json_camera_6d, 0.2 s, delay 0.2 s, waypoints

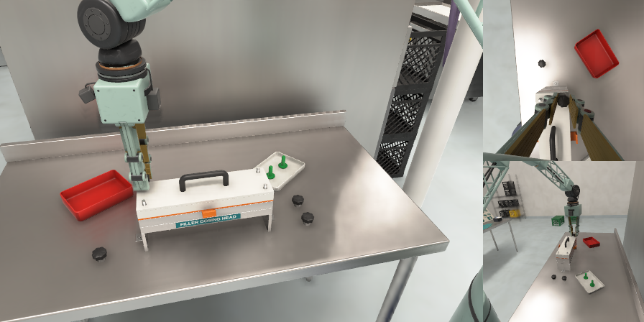R -225 32 813, -1 82 57, -4 -57 82, 30. Base. Camera 1505, 1 -82 -57
{"arm": {"position": [-0.225, 0.032, 0.813], "rotation": [-0.999, 0.014, -0.037, -0.038, -0.573, 0.819], "gripper": 0.030}, "base": [0.000, 0.000, 0.000]}

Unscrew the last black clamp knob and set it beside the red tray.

{"arm": {"position": [-0.225, 0.032, 0.813], "rotation": [-0.924, 0.212, -0.320, -0.383, -0.532, 0.755], "gripper": 0.000}, "base": [0.000, 0.000, 0.000]}
